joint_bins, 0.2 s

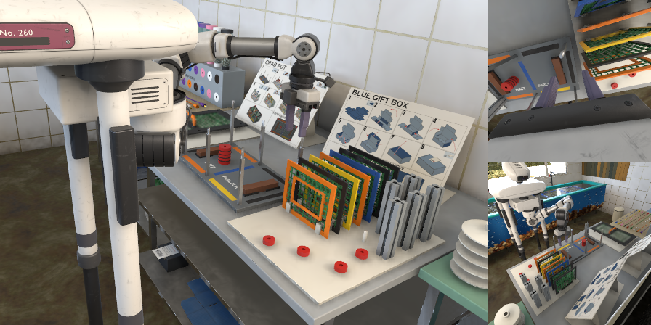R joints -64 111 76 111 66 95 -49, 669 32 1021, 0 0 -100, -2 -100 0, 47. Torso joints 583. Base. Camera -85 -803 1405, 53 75 -41, 83 -55 6

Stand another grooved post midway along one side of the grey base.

153 131 137 119 129 121 112 108 128 128 128 128
